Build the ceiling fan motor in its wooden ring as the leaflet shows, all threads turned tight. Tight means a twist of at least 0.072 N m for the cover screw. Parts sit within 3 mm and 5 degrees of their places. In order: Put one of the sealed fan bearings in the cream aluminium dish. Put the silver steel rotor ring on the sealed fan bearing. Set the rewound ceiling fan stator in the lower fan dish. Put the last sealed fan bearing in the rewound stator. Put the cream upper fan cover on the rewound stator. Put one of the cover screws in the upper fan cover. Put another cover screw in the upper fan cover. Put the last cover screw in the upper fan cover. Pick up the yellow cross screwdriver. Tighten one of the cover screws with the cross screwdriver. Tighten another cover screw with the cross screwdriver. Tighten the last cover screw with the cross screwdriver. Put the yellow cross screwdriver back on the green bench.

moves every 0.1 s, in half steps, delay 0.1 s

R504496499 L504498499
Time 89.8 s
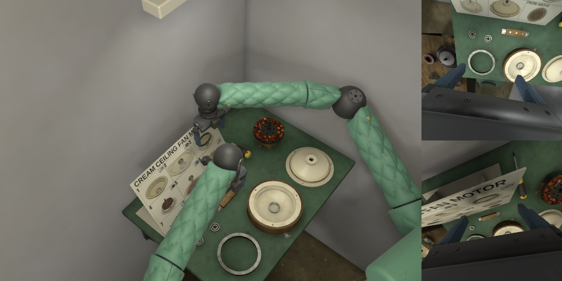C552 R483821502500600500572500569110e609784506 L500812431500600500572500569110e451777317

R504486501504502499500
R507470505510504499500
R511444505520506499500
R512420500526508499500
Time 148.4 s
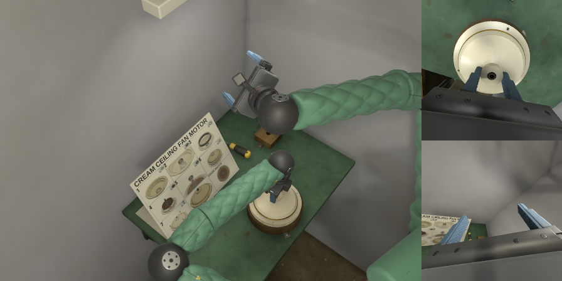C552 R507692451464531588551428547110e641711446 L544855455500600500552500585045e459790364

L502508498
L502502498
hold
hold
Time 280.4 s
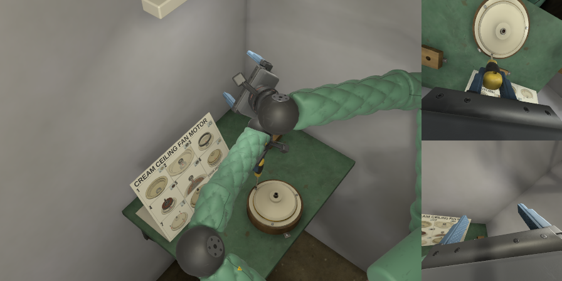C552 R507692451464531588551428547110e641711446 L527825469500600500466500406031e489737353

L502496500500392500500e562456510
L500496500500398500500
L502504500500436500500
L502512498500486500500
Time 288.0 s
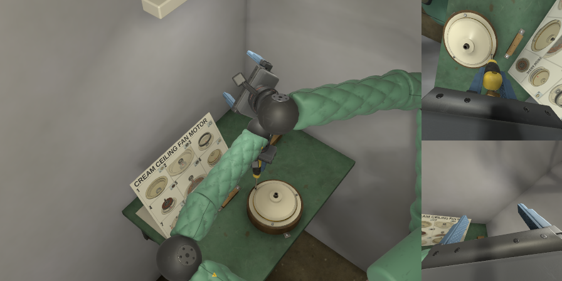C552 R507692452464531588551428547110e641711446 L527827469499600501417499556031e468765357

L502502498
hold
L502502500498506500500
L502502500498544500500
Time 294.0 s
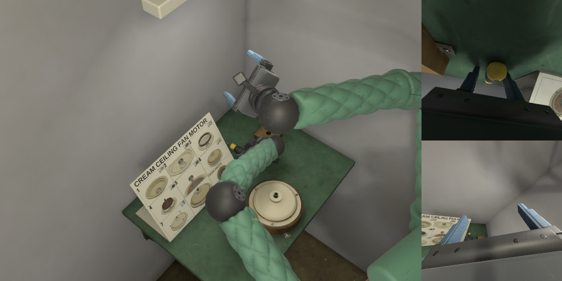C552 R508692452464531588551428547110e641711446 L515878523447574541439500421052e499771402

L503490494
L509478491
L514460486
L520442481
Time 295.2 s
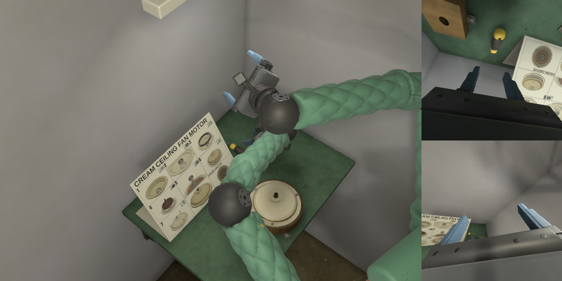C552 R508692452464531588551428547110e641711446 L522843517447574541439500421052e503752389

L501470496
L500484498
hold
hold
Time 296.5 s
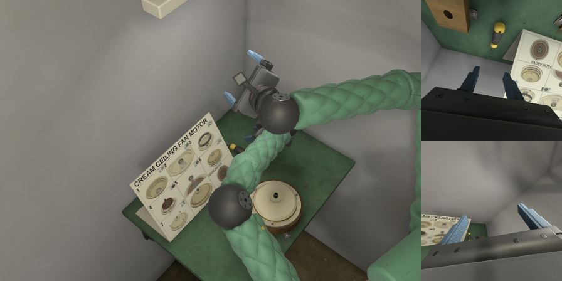C552 R508692452464531588551428547110e641711446 L522839516447574541439500421052e503750387

hold
hold
hold
hold
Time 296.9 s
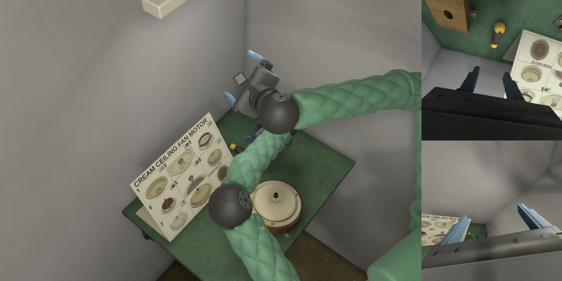C552 R508692452464531588551428547110e641711446 L523839516447574541439500421052e503750387

hold
hold
hold
hold
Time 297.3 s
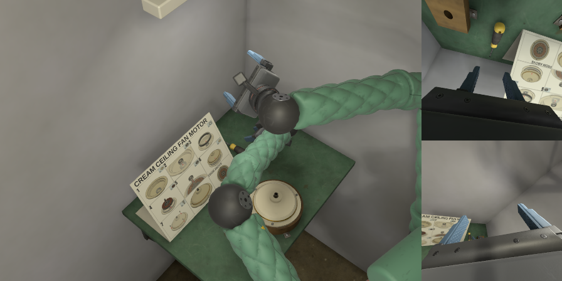C552 R508692452464531588551428547110e641711446 L523839516447574541439500421052e503750387

done
